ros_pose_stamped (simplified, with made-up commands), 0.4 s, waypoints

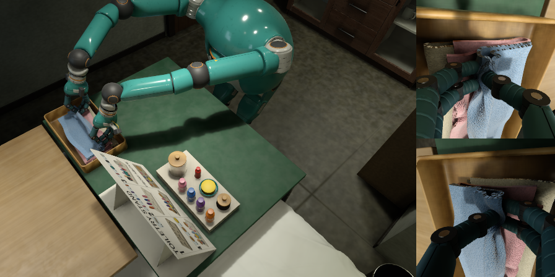R 756 -225 66, 39 0 -92, -92 2 -39, 1, tips 0 7 141, 12 26 146, -12 25 146. L 757 -35 62, 39 -11 -92, 92 1 39, 1, tips 0 4 144, 12 -15 146, -12 -15 146. Base. Camera 964 719 1057, -43 -40 -81, -73 68 5
right_pose: {position: {x: 0.7565, y: -0.2248, z: 0.0660}, orientation: {x: -0.687, y: 0.699, z: -0.139, w: 0.141}}
right_gripper: {position: 0.0012}
right_thumb: {thumb_x: 0.0000, thumb_y: 0.0072, thumb_z: 0.1413}
right_index: {index_x: 0.0115, index_y: 0.0256, index_z: 0.1456}
right_middle: {middle_x: -0.0115, middle_y: 0.0254, middle_z: 0.1457}
left_pose: {position: {x: 0.7574, y: -0.0350, z: 0.0616}, orientation: {x: 0.694, y: 0.690, z: 0.103, w: 0.178}}
left_gripper: {position: 0.0014}
left_thumb: {thumb_x: 0.0000, thumb_y: 0.0035, thumb_z: 0.1438}
left_index: {index_x: 0.0115, index_y: -0.0152, index_z: 0.1460}
left_middle: {middle_x: -0.0115, middle_y: -0.0147, middle_z: 0.1458}
base: {forward: 0.0000, left: 0.0000, turn_left: 0.000}

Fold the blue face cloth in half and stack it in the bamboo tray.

right_pose: {position: {x: 0.7545, y: -0.2251, z: 0.0640}, orientation: {x: -0.688, y: 0.700, z: -0.135, w: 0.135}}
right_gripper: {position: 0.0000}
right_thumb: {thumb_x: 0.0000, thumb_y: 0.0178, thumb_z: 0.1340}
right_index: {index_x: 0.0115, index_y: 0.0134, index_z: 0.1422}
right_middle: {middle_x: -0.0115, middle_y: 0.0143, middle_z: 0.1426}
left_pose: {position: {x: 0.7544, y: -0.0333, z: 0.0583}, orientation: {x: 0.694, y: 0.692, z: 0.100, w: 0.172}}
left_gripper: {position: 0.0000}
left_thumb: {thumb_x: 0.0000, thumb_y: -0.0128, thumb_z: 0.1343}
left_index: {index_x: 0.0115, index_y: -0.0009, index_z: 0.1404}
left_middle: {middle_x: -0.0115, middle_y: -0.0008, middle_z: 0.1402}
